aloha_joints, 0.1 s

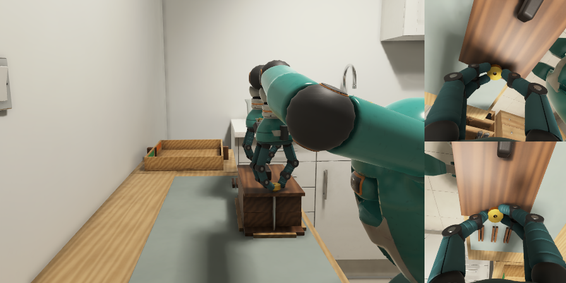R joints 140 79 -81 126 117 -91 68, 390 -165 961, 1 0 -100, 99 16 1, 17, tips 0 -20 145, 12 13 146, -12 16 146. L joints 128 61 -63 121 -67 99 -65, 387 85 962, 1 0 -100, -92 -39 0, 17, tips 0 19 145, 12 -16 146, -12 -16 146. Torso joints 343. Base. Camera 512 904 1197, 2 -99 -17, -100 -1 -2
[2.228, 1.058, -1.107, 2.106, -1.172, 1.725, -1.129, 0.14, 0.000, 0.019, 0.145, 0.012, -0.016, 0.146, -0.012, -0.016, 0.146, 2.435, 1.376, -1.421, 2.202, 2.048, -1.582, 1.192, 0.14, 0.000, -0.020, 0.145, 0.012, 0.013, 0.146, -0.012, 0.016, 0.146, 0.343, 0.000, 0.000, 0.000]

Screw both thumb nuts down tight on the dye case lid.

[2.190, 1.042, -1.054, 2.098, -1.183, 1.770, -1.627, 0.02, 0.000, 0.007, 0.141, 0.012, -0.009, 0.143, -0.012, -0.008, 0.143, 2.503, 1.383, -1.503, 2.197, 2.062, -1.556, 1.673, 0.02, 0.000, -0.008, 0.141, 0.012, 0.004, 0.142, -0.012, 0.006, 0.143, 0.342, 0.000, 0.000, 0.000]
